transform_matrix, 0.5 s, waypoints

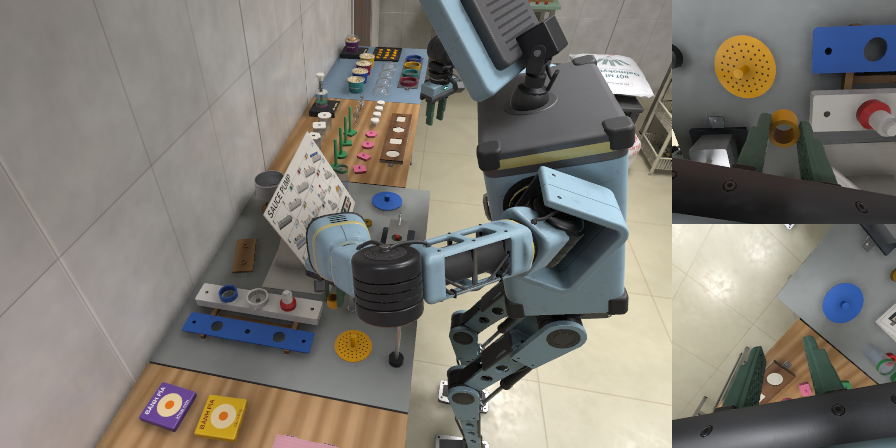R 256 -398 282, 0 -1 -100, 59 81 0, 40. L 432 238 117, 0 0 -100, 97 -24 0, 27. Base. Camera 246 893 916, 20 -74 -64, -97 -23 -3
right matrix: -0.811 0.586 0.005 0.256 0.586 0.811 -0.009 -0.398 -0.009 -0.004 -1.000 0.282; gripper: 0.040
left matrix: 0.243 0.970 0.003 0.432 0.970 -0.243 0.001 0.238 0.002 0.003 -1.000 0.117; gripper: 0.027
base: 0.000 0.000 0.000

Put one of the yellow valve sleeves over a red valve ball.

right matrix: -0.811 0.585 0.005 0.256 0.585 0.811 -0.008 -0.398 -0.009 -0.004 -1.000 0.282
left matrix: 0.244 0.970 0.000 0.335 0.970 -0.244 -0.003 0.110 -0.003 0.001 -1.000 0.113; gripper: 0.018
